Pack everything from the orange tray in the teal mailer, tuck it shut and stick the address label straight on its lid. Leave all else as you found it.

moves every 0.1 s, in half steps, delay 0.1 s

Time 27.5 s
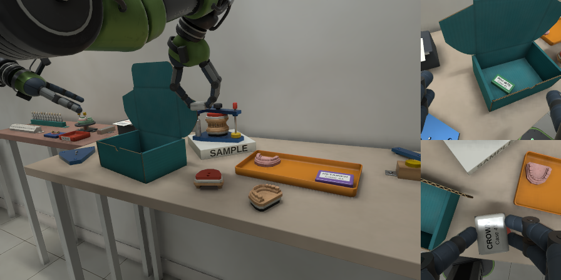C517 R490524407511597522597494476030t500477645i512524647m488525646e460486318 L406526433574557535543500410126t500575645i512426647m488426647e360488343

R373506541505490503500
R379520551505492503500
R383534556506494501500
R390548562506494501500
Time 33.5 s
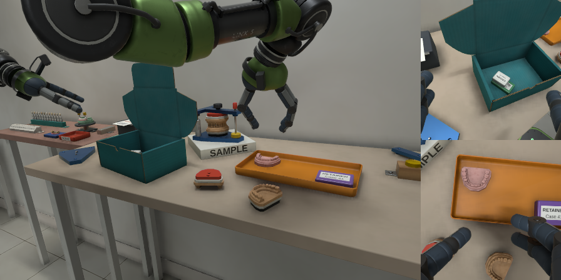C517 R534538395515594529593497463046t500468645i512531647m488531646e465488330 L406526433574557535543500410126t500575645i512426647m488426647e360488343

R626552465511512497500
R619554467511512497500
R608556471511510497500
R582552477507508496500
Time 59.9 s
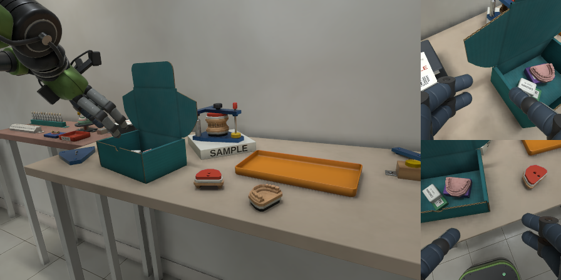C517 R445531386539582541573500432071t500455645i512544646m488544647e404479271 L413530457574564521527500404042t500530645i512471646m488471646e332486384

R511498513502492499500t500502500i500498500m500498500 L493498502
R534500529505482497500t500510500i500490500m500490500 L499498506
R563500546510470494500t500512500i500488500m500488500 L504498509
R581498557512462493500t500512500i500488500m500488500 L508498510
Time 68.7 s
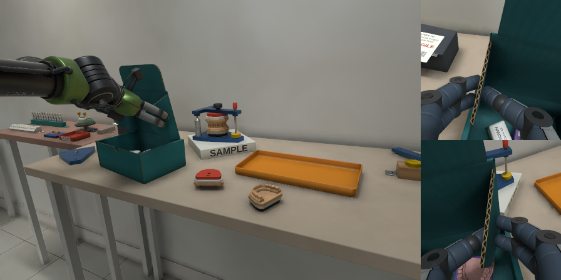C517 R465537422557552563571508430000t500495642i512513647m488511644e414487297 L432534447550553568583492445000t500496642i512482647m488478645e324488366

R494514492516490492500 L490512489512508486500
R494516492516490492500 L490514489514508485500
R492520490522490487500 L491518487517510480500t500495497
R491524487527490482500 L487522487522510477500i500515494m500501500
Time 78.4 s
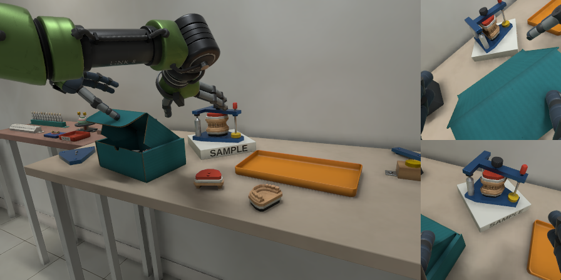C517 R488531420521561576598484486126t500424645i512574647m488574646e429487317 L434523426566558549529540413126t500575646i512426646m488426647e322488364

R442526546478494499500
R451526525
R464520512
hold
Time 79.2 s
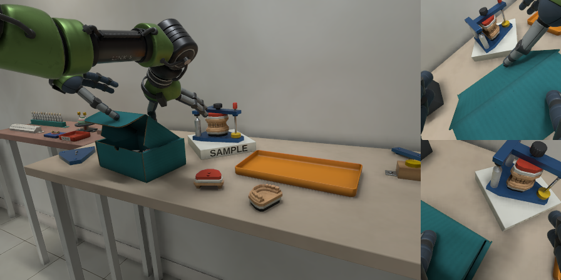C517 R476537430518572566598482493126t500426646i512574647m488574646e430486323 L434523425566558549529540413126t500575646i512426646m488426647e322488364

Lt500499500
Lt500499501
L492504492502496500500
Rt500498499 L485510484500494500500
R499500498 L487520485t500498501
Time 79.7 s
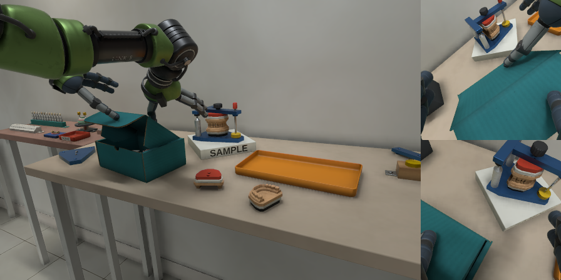C517 R476537430518572566598482493126t500426646i512574647m488574646e430486323 L434523425565557549530540414126t500576645i512426646m488426647e321488364

R497500495t500499500 L493526494
L503530505
R499500498502502500500t500501500 L511532515
Rt500501500 L516530520
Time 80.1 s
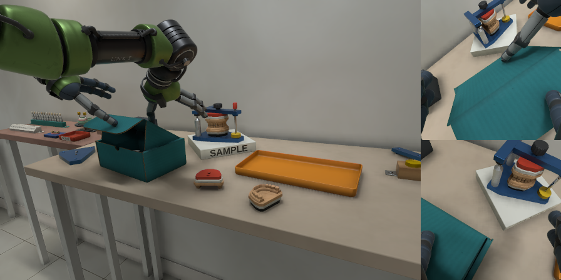C517 R476538429518572566598482493126t500424645i512574647m488574646e430486323 L433527424564558550532540414126t500575646i512426646m488426647e320488363

L517526523t500500501
L517520523t500500501
R497500497 L517514523t500499500
L514510520
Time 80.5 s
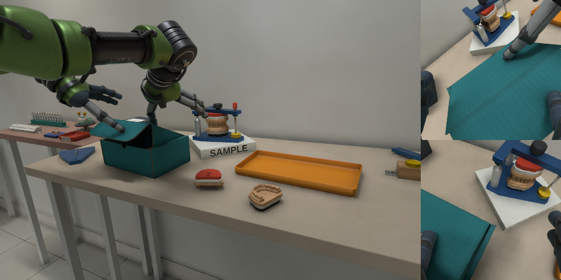C517 R476538429519572567598482492126t500425645i512574647m488574646e430486323 L436532428564558550531540414126t500576646i512426646m488426647e323488366

L511506515
L506504510t500498501
Rt500499500 Lt500497501
hold
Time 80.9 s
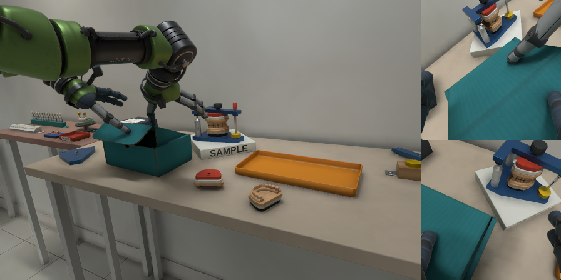C517 R476538429519572567598482492126t500425645i512574647m488574646e430486322 L438533431564558550531540414126t500577645i512426646m488426647e326488368

hold
Lt500497501
hold
R498498500 L497490497502498500500
R500494500 L492472490502496500500
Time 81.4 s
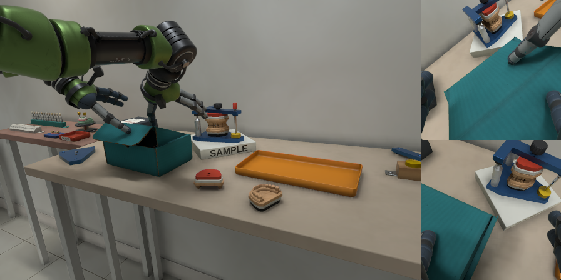C517 R476538429519572567598482492126t500425646i512574647m488574646e430486322 L438533431564558550531540414126t500575645i512426646m488426647e327488368

R500488502498502501500 L488456483502494500500t500498501
R501482504498504501500 L485452478502492499500
R501482506498504501500 L485466478500492498500t500501500
R501486504498504501500 L488492481500492500500
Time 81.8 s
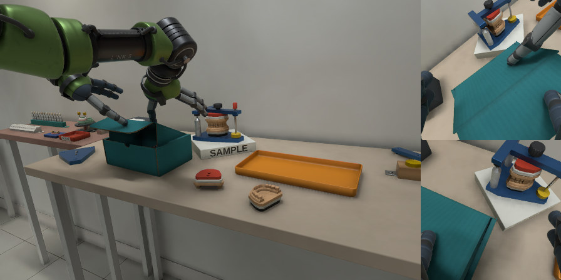C517 R476536430519573566598483491126t500425646i512574647m488574646e430486323 L436527428562557553534541415126t500573646i512426646m488426647e324488366

R502490507498504501500 L491514487500492500500t500502500
R505490512499504504500 L496522493500494500500
R515498524499504504500 L497518497500494500500t500501499
R528518546 Lt500501499
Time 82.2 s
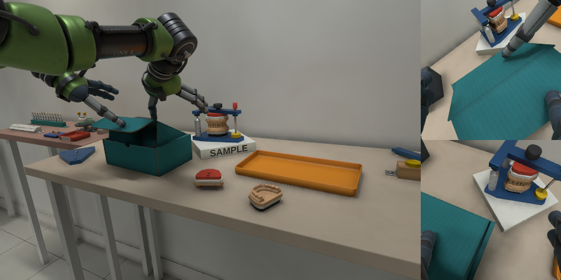C517 R477534432519574565598484489126t500425646i512574647m488574646e431485324 L435529427560557555538540417126t500575646i512426646m488426647e322488364

R540538563498504501500
R541552568498504501500
R535554558498504501500
R521550534
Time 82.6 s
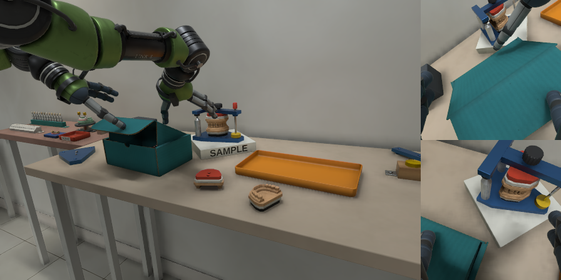C517 R483541442520575563598486486126t500425646i512574647m488574646e438482334 L435529427559558556539540417126t500575645i512426646m488426647e321488364

R507538514
R500522500
hold
L499500498
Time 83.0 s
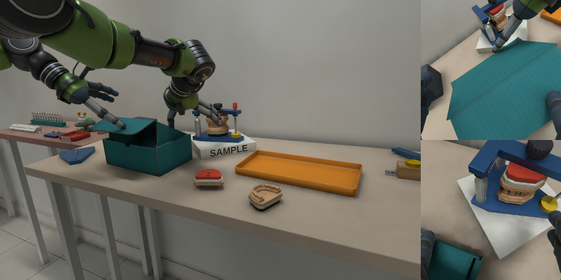C517 R486547445520575563598486486126t500424645i512574647m488574646e442478340 L435529427559558556539540417126t500576645i512426646m488426647e321488364

Rt500501500
hold
hold
L500508500t500499501
L501520502
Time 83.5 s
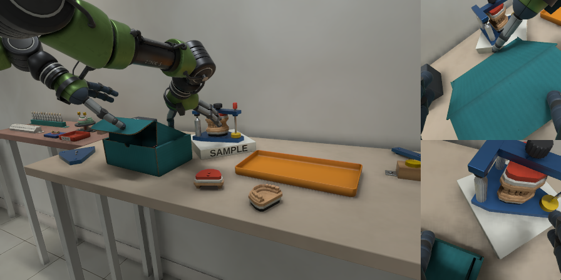C517 R486547445519575563598487485126t500425645i512574647m488574646e443478341 L435529426559558556539540417126t500576645i512426646m488426647e321488364

L504528507
L509528514
L513518522
L516510527
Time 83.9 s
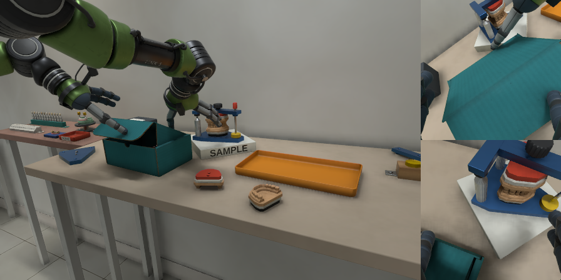C517 R485547445519575563598487485126t500425645i512574647m488574646e443478341 L436533427560558556539540417126t500576645i512426646m488426647e323488365

Rt500501501 L518500529
L521494532t500496501
L521494534
L521496534t500494502
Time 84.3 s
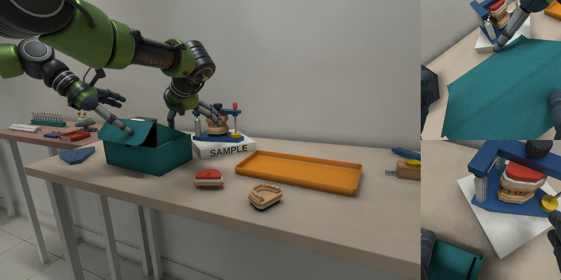C517 R486547445520575563598487485126t500426646i512574647m488574646e443478341 L438534432560558555538540417126t500579644i512426646m488426647e327488368

L518498529t500493503
L515498524t500492503
Rt500499499 L510498519t500491503
Lt500491503
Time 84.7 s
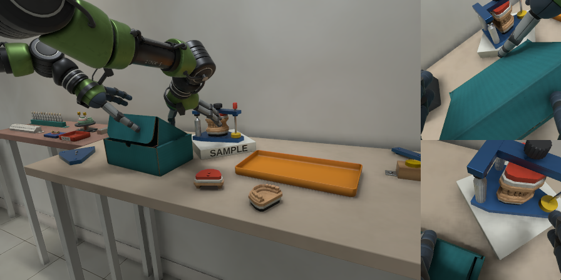C517 R486547446520575563598487485126t500426646i512574647m488574646e443478341 L442534437560558555538540417126t500578644i512426646m488426647e331487371

Lt500492504
Rt500498499
Lt500492504
hold
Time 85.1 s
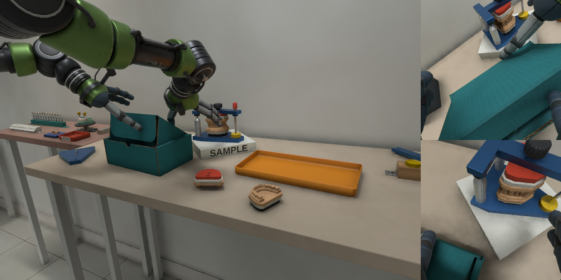C517 R486547446520575563598487485126t500426646i512574647m488574646e443478341 L442534438560558555538540417126t500576645i512426646m488426647e332487371

hold
hold
hold
R491494487499496498500t500498499 L500500502
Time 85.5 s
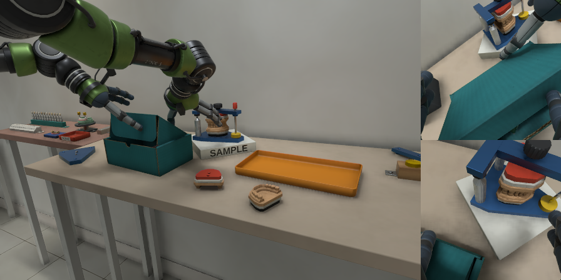C517 R486547446520575563598487484126t500426646i512574647m488574646e443478341 L442534438560558555538540417126t500575646i512426646m488426647e332487371

R484484480501494496500 L498502501t500494502
R480476472503492495500t500497499 L498504500
R477474468 L497504497
R477476468503492497500 L497506497t500496501
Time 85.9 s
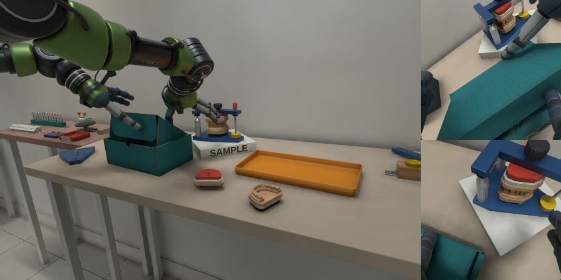C517 R484545444520574564598486486126t500426646i512574647m488574646e441480338 L442534438560558555539540417126t500573646i512426646m488426647e332487371

R478480470503492497500t500497499 L495510497t500497501
R483488475503492497500 L495512497t500498501
R486494480503494497500 L495516497t500498501
R491500487505494497500 L497518495t500498501
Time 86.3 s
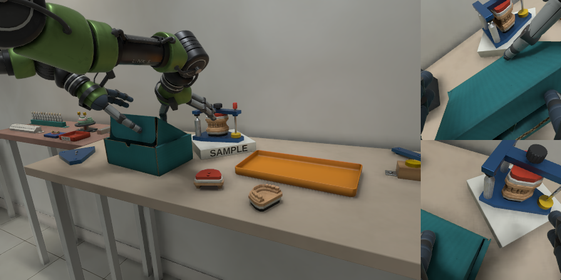C517 R481541439519572567598485489126t500425646i512574647m488574646e437483332 L442536437560558556539540417126t500573646i512426646m488426647e331487371

R492504490505494497500 L495520495t500498501
R494506492505494497500 L496522493
R493508494503494495500 L494520490t500499501
R495510495503494495500 L486508480t500498500
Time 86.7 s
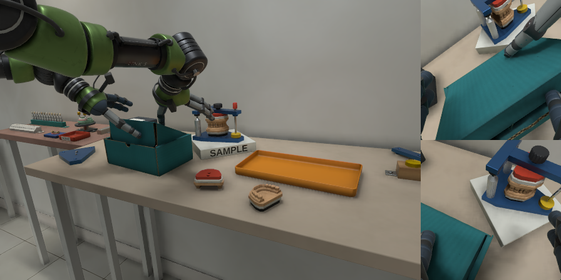C517 R480541438518570569598484491126t500424645i512574647m488574646e436483330 L441539436560558556539540417126t500574646i512426646m488426647e331487371

R495512495503492497500 L477494466
R496516493503494497500t500499499 L472480454t500499500
R495518495505494495500 L468476447t500501500
R495518495505494495500 L465476448t500502500
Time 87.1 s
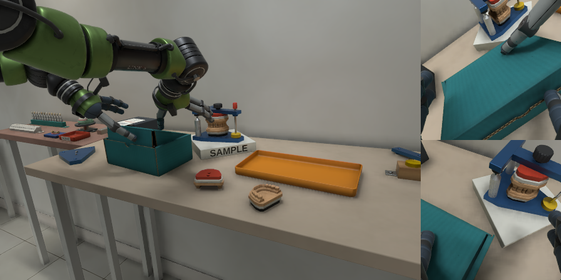C517 R480543437516568572598483494126t500424645i512574647m488574646e436483330 L438539432559558556539541417126t500573646i512426646m488426647e326488368

R495518497503494495500 L468480453
R497518497503494495500 L479486468
R498516500503494495500t500500501
hold
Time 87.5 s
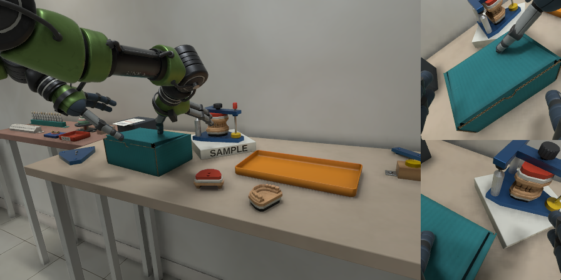C517 R479546437515565574598481496126t500424645i512574647m488574646e436483330 L433536424559558556539541417126t500575646i512426646m488426647e319487363

Rt500501500 L498500500
Rt500501500
hold
Rt500502501
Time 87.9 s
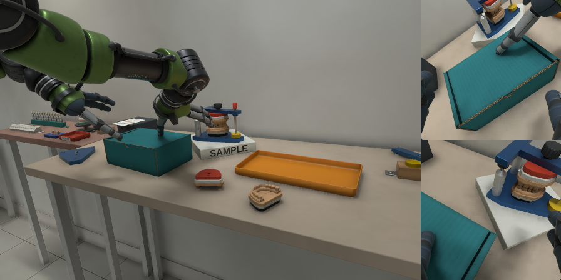C517 R479547437514564575598481498126t500424645i512574647m488574646e437483330 L433536423559558556539541417126t500575646i512426646m488426647e319487363

hold
R500496498 L488496497502500500500t500492500i500510501m500508500
R500484498 L470494497503502503500t500489500i500513501m500512500
R505472495500494498500 L448492510510506509500t500490499i500512500m500511500
R514460495500486498500 L432490533519510515500t500491499i500510499m500510499
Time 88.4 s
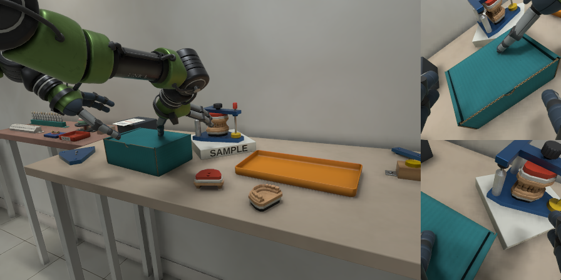C517 R479546437515564575598480498126t500425646i512574647m488574646e436483330 L431535423559557557539541418116t500568647i512435647m488434647e317487362

R520460493500478498500 L427490556526514521500t500490499i500510499m500511499
R527464492500474500500 L429494571529516524500t500489500i500511500m500511500
R522474493500478500500 L436498579529516524500t500489500i500512500m500512500
L439502582531516524500t500488500i500513500m500513500
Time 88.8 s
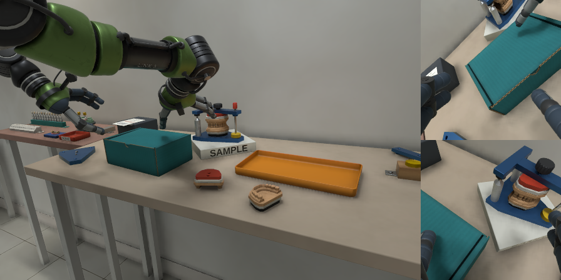C517 R482540436507564576598480508126t500425646i512574647m488574646e440482332 L419534431558556559527555421091t500555646i512448646m488447646e315487358

R505494497 L445504583531516526500t500489500i500512500m500512500
R500498498500498500500 L449508584531516526500t500488500i500512500m500512500
R499498498 L455512584531514524500t500488500i500512500m500512500
L459518585531514524500t500488500i500512500m500512500
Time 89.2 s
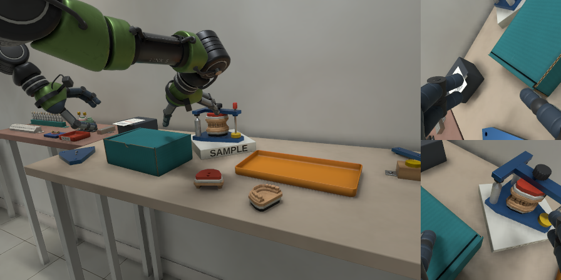C517 R484538436502564577597480514126t500425646i512574647m488574646e442481333 L410535446556553563510572431063t500541646i512462647m488461647e318487359

L465522586533514525500t500488500i500512500m500512500
L469526587533516525500t500488500i500512500m500512500
L472528588533514525500t500497499i500502499m500502499
L473528586531514524500t500490497i500507498m500507498
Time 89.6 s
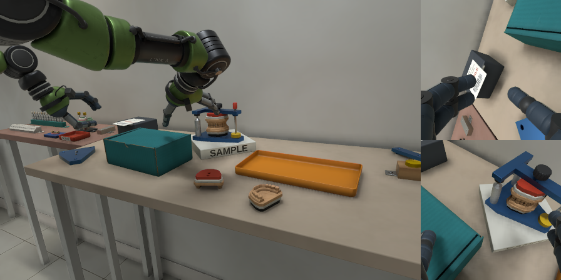C517 R484538436502564577597480514126t500425646i512574647m488574646e442481334 L403538461555548568493584446034t500527646i512476647m488476647e323488363

L477526577528512521500t500498500i500501500m500501500
L480520565522510518500t500491498i500507499m500507499
L485514544516508512500t500486495i500511497m500511497
L490506522508504508500t500500501i500500501m500500501
